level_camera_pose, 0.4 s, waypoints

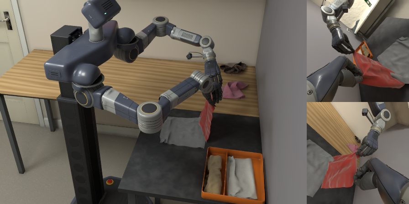R 262 882 1382, 30 95 5, 28 -14 95, 0, tips 13 40 124, 21 47 125, 4 50 126, -12 47 122, -28 49 109. L 288 895 1527, 25 95 -18, 15 14 98, 0, tips 15 -38 126, 22 -52 126, 4 -52 126, -12 -47 122, -28 -49 109. Base. Camera 1129, -1 54 84, 100 1 0
R566721596530595505528486595000t500500500i500500500m500500500r500500500l500500500 L572724632525595482515514598000t500500500i500500500m500500500r500500500l500500500 B500500500

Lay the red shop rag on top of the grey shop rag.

R565722596531595505528486595000t503509497i499495498m500497498 L571725632526595482515514598000t501485495i499509497m500504498l500499500
